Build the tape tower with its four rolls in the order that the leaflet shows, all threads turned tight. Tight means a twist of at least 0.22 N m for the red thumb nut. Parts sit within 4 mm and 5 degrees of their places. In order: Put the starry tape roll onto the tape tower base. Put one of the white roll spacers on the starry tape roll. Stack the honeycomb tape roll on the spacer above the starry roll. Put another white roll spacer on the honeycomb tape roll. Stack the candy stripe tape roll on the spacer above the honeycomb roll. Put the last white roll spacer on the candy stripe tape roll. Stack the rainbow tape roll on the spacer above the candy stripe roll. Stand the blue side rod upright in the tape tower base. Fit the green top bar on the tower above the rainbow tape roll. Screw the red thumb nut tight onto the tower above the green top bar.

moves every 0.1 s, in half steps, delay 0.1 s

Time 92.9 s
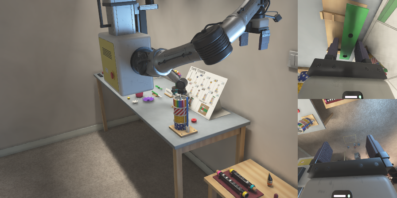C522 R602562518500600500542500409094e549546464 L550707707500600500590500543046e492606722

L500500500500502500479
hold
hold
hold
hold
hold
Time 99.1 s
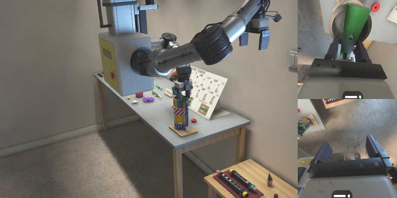C522 R602562518500600500542500409094e549546464 L543655620500600500590500543046e527583696

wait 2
L501470502
L507444505500496500503
L530446522500486500500
L558468541500476500500
L573504554500468500500
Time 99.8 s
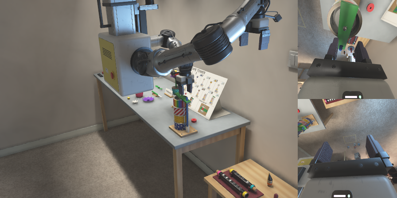C522 R602562518500600500542500409094e549546464 L550645624500600500585500552046e525576699

L576536557500464500503e488522514
L570562557500462500500e492536509
L561576551500462500500e497546500
L548590544500464500500e498552497
L533600535500468500500
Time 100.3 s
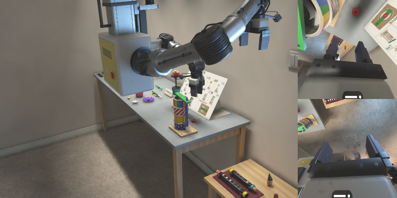C522 R602562518500600500542500409094e549546464 L567662639499600500563501578049e523586701

L522608528502470499500
L516610523502472499500
L506606521500478500500
L496600518499484498500e492558486
L488586514500490497500e491544489
